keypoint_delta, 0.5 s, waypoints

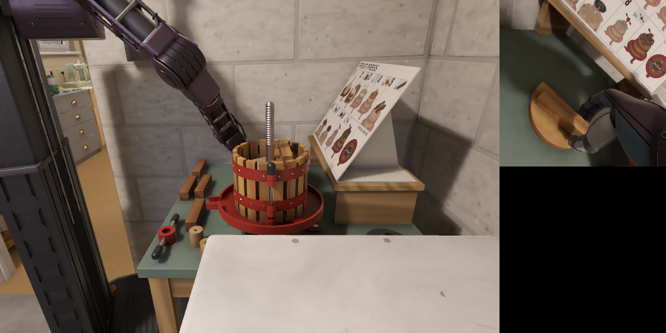R 24 385 796, 0 100 1, 100 0 -7, 33, tips 12 17 105, 20 62 105, 5 62 105, -8 34 55, -18 33 50. Base. Camera 423, -1 38 93, 100 3 0

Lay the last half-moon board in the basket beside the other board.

R500500500529500498471500502t500506499i500489500m500489500r499500500l500500500 B500500500
